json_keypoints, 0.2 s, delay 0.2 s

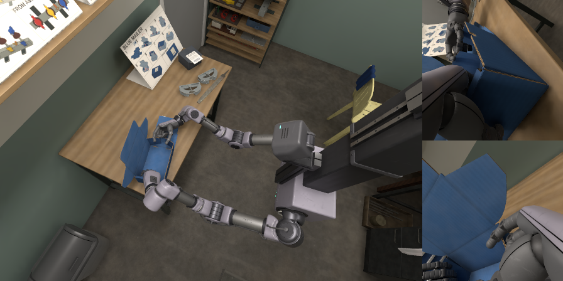R 709 -50 905, -9 99 -14, 99 8 -9, 29, tips 17 16 124, 23 77 125, 5 43 75, -11 40 66, -27 38 59. L 694 160 866, 50 5 -87, -10 99 0, 14, tips 15 -37 123, 22 -66 125, 5 -65 124, -12 -64 121, -32 -66 109. Base. Camera 429 355 1940, 3 -43 -90, -96 -27 10
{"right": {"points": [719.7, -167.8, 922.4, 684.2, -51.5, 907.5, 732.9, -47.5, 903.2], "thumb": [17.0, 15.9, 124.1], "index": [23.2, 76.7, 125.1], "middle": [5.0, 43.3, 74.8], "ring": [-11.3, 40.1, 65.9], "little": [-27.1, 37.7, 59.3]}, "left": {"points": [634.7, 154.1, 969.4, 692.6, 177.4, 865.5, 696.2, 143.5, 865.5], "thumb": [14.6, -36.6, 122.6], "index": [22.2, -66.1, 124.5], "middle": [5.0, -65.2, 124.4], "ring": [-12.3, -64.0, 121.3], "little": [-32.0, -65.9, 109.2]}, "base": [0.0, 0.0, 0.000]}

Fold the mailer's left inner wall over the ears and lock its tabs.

{"right": {"points": [718.0, -168.0, 914.7, 681.8, -51.8, 900.2, 731.5, -47.7, 895.4], "thumb": [9.3, 16.2, 123.6], "index": [23.2, 78.8, 126.1], "middle": [5.0, 43.4, 74.2], "ring": [-11.4, 40.2, 65.2], "little": [-27.1, 37.7, 59.1]}, "left": {"points": [633.5, 152.5, 959.9, 692.0, 168.6, 855.9, 694.1, 148.7, 855.9], "thumb": [16.5, -45.2, 120.6], "index": [22.4, -63.3, 123.7], "middle": [5.0, -62.0, 123.6], "ring": [-12.3, -63.3, 121.4], "little": [-31.8, -62.9, 109.2]}, "base": [-0.1, 0.2, 0.000]}
